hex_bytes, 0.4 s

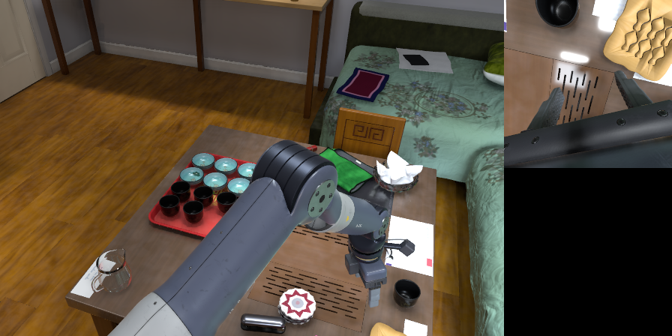R 272 828 641, 16 99 2, 16 -1 -99, 76. Base. Camera 930, 0 60 80, 100 -1 0

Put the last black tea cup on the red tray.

C237A497180D8C47EF4FC800800800
